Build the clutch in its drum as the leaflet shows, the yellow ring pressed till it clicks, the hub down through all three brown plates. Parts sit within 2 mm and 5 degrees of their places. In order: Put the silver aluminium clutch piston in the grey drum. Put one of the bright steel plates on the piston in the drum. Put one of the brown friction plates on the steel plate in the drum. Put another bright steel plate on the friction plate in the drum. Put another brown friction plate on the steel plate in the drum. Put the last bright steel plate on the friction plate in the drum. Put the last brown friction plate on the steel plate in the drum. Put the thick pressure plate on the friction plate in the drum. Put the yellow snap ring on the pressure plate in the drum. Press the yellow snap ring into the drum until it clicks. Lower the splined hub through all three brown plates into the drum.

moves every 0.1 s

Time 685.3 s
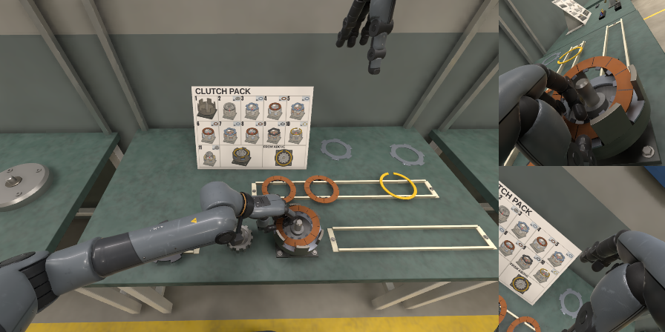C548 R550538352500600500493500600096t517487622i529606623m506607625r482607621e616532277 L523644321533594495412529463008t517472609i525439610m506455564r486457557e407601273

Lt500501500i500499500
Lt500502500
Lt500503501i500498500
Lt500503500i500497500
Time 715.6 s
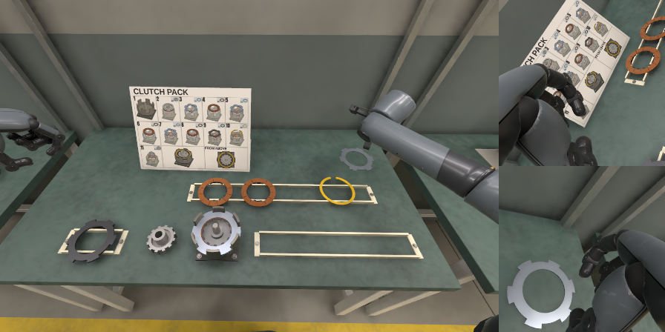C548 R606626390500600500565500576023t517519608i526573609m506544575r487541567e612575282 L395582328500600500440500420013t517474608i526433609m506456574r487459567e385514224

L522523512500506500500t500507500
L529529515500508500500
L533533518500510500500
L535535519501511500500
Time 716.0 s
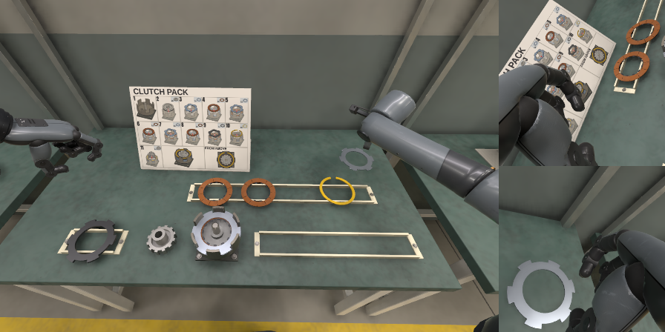C548 R606626390500600500565500576023t517519608i526573609m506544575r487541567e612575282 L406594334500600499432499427023t517481608i526427609m506456574r487459567e378526232

L536536519501510500500
L536535519501510500500
L537535519501510500500
L536536519501510500500
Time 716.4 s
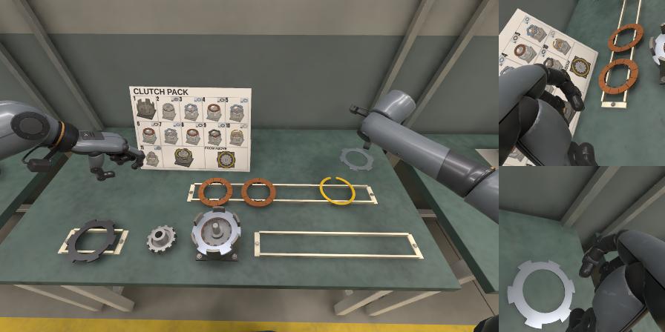C548 R606626390500600500565500576023t517519608i526573609m506544575r487541567e612575282 L422610342500600500421500439023t517481608i526427609m506456574r487459567e374549246

L536536519501510500500
L536536519500511500500
L536535519500511500500e516532533
L535535518501510500500
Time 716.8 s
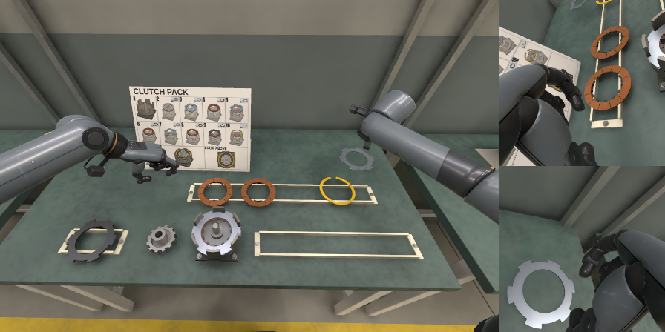C548 R606626390500600500565500576023t517519608i526573609m506544575r487541567e612575282 L438625350500600499412500452023t517481608i526427609m506456574r487459567e379567261

L535535519501510500500
L535535518501510500500
L533534517501509500500
L528532515501507500500
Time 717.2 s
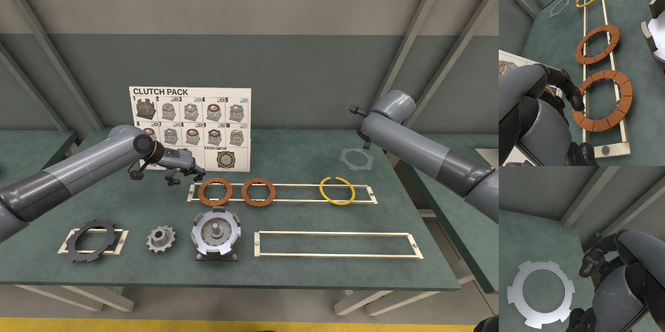C548 R606626390500600500565500576023t517519608i526573609m506544575r487541567e612575282 L453641358500600499406500466023t517481608i526427609m506456574r487459567e390579274

L521527511
L514521507501501500500
L507511503
hold
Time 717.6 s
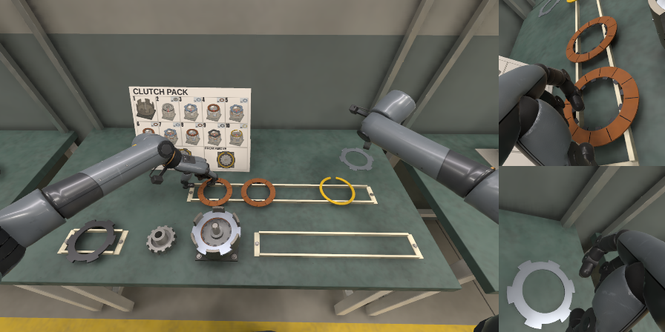C548 R606626390500600500565500576023t517519608i526573609m506544575r487541567e612575282 L460650362500600500405500469023t517481608i526427609m506456574r487459567e397584279

hold
L499499500
hold
hold
L498508500500500501500
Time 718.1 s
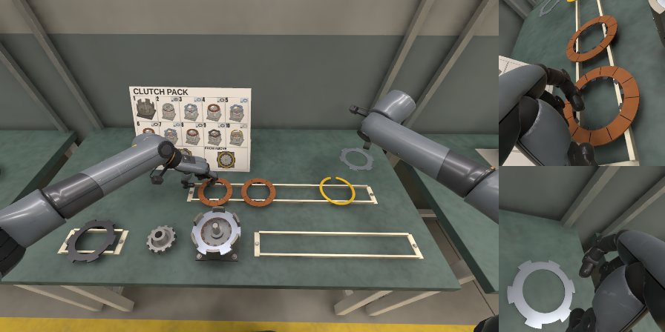C548 R606626390500600500565500576023t517519608i526573609m506544575r487541567e612575282 L459650362500600500405500469023t517481608i526427609m506456574r487459567e397584279

L497516499
L498518499
L500514499
hold
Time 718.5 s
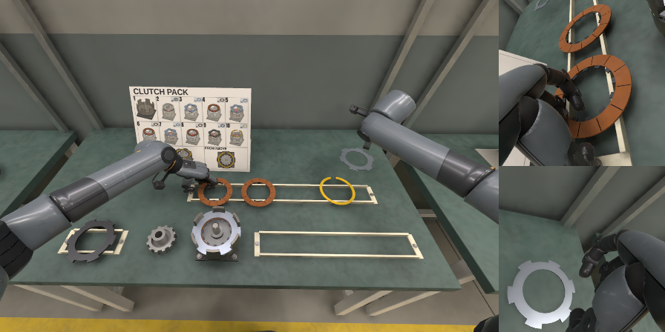C548 R606626390500600500565500576023t517519608i526573609m506544575r487541567e612575282 L459656361500600500405500469023t517481608i526427609m506456574r487459567e399586279

L500502500
L500500500
Lt500495500i499505500
hold
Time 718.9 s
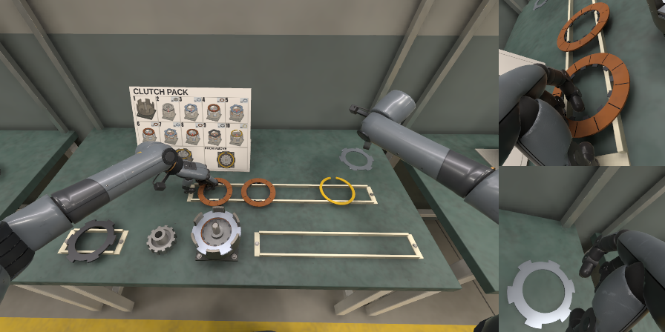C548 R606626390500600500565500576023t517519608i526573609m506544575r487541567e612575282 L459657362500600500405500469020t517479608i526429609m506456574r487459567e399586279

hold
Li499505500
Lt500499500i499505500
Lt500498500
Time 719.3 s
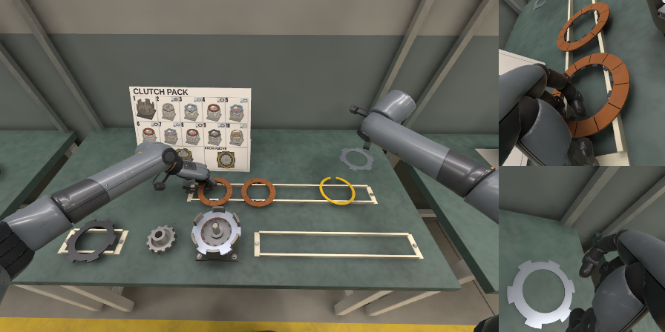C548 R606626390500600500565500576023t517519608i526573609m506544575r487541567e612575282 L459657361500600500405500469013t517476608i526435609m506456574r487459567e399586279

Lt500497500i499505500
Lt500496500i499505500
Lt500496500i499505500
Lt500496500i500501500
Lt501498499i500504498m500500499r500500499
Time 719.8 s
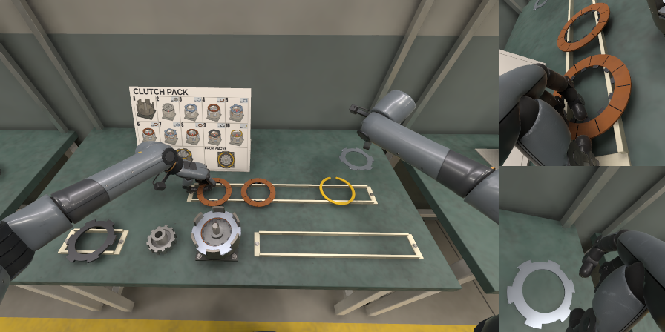C548 R606626390500600500565500576023t517519608i526573609m506544575r487541567e612575282 L459657362500600500405500469008t517472608i525439609m506456574r487459567e399586279

Lm500500498r500500498
Lt501497498i500505498
Lm500500498r500500498
hold
hold
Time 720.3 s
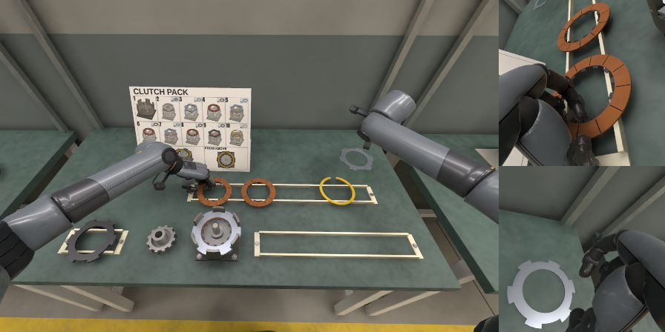C548 R606626390500600500565500576023t517519608i526573609m506544575r487541567e612575282 L459657362500600500405500469007t517472608i525440609m506456572r487459564e399586279

L500493500
L500485500
L500478500e493488501
L500478500
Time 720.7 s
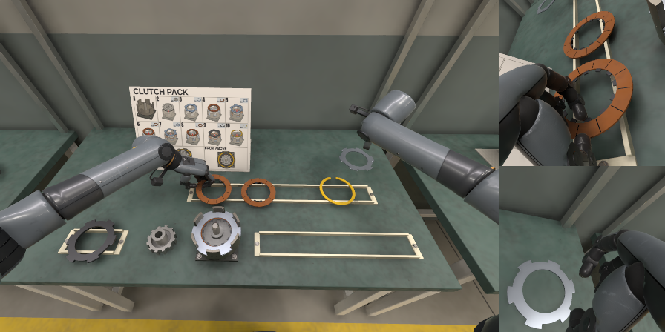C548 R606626390500600500565500576023t517519608i526573609m506544575r487541567e612575282 L459650361499600500405499469007t517471607i525439610m506456572r487459564e397584279

L500485500
hold
hold
hold
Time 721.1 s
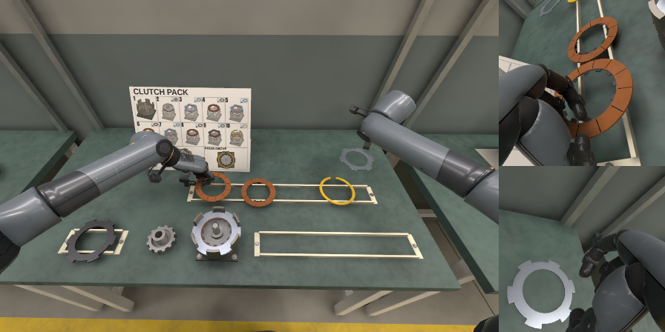C548 R606626390500600500565500576023t517519608i526573609m506544575r487541567e612575282 L459648361499600500405499469007t517471607i525439610m506456572r487459564e396582279

L501489499500500499500
L501478496499500497500
L502472486499501495500
L504473473499501493500
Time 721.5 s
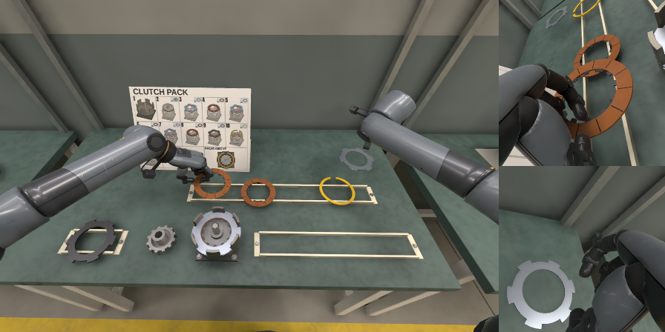C548 R606626390500600500565500576023t517519608i526573609m506544575r487541567e612575282 L460639357505600499405504470007t517471607i525439610m506456572r487459564e393580277

L506480460498501492500
L507490450497501490500
L509495446497501489500e477494463
L509496447497501490500
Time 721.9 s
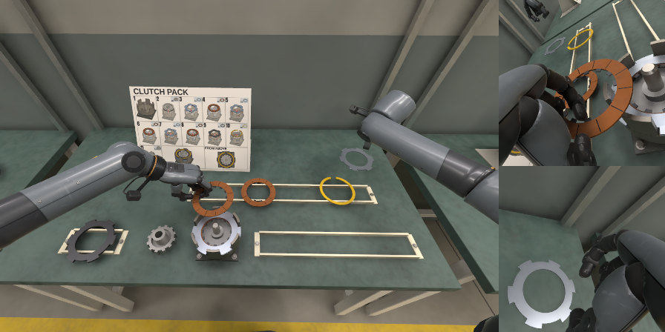C548 R606626390500600500565500576023t517519608i526573609m506544575r487541567e612575282 L464634337518598496406517470007t517471607i525439610m506456572r487459564e383577263

L508496451497501491500
L508497458498501492500t500498500i499506497
L505504471499501494500
L503509483499500496500
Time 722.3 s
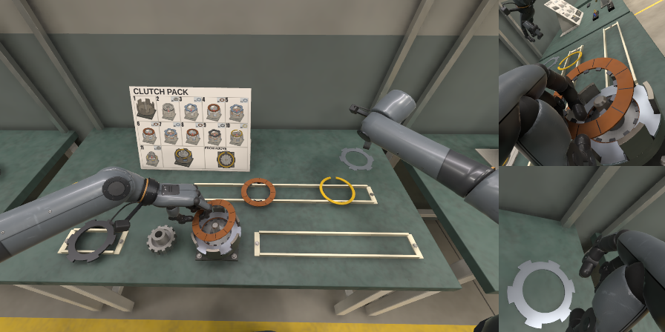C548 R606626390500600500565500576023t517519608i526573609m506544575r487541567e612575282 L466634321528596494408525471007t517471608i525440609m506456572r487459564e378574251

L501507493
hold
hold
L500500500
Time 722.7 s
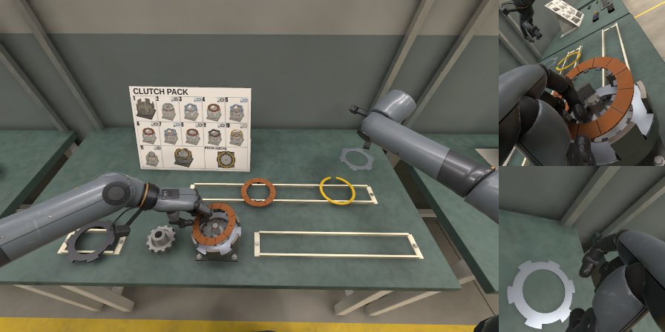C548 R606626390500600500565500576023t517519608i526573609m506544575r487541567e612575282 L467635320529596494408526470007t517471608i525440609m506456572r487459564e378575249

L500500500499500500500
L501502499498500501500
L502505499497499501500
L501508500
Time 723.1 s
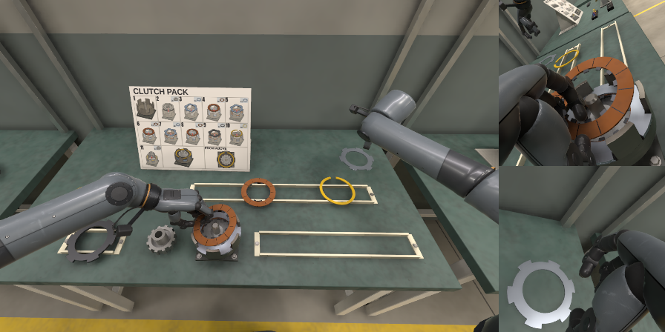C548 R606626390500600500565500576023t517519608i526573609m506544575r487541567e612575282 L467637319528596491408524469007t517472608i525440609m506456572r487459564e378576250

L499509500
L498510500
L498510499
L499509499
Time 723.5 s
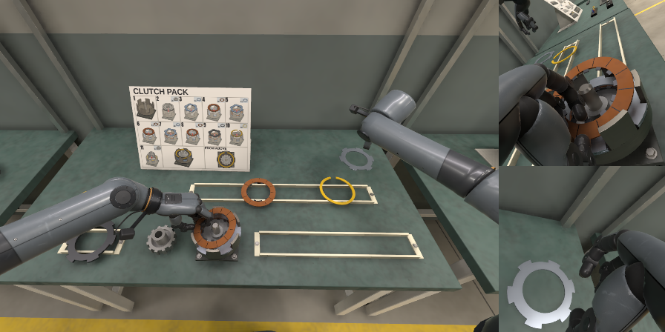C548 R606626390500600500565500576023t517519608i526573609m506544575r487541567e612575282 L466641319528596491408524469007t517471608i525440609m506456572r487459564e379578250

L500507500
L500504500
Lt501498499i500504498
Lt500499500i500501499
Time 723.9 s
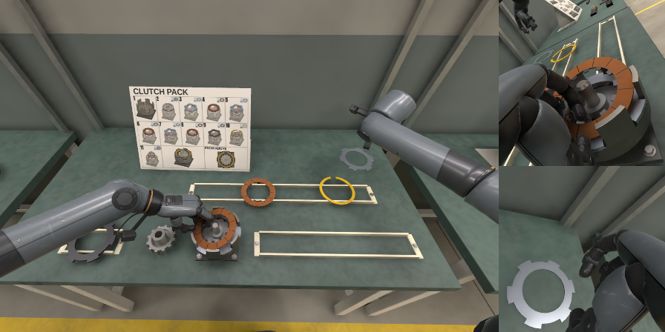C548 R606626390500600500565500576023t517519608i526573609m506544575r487541567e612575282 L466643319528596491408524469007t517471608i525440610m506456571r487459564e379579250

Lt500501500i500499500
Lt500502500i500498500
Lt500503500i500498500
Lt500503500i500497500
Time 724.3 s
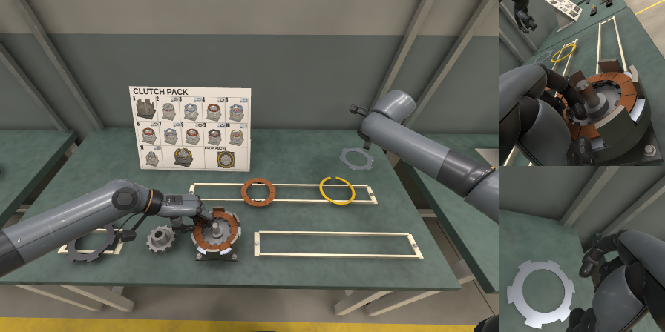C548 R606626390500600500565500576023t517519608i526573609m506544575r487541567e612575282 L466643319528596491408524469010t517474608i525438610m506456571r487459564e379579250

Lt500504500i500497500
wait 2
Lt501500500m500500501
Lt500498500
Lt500497500
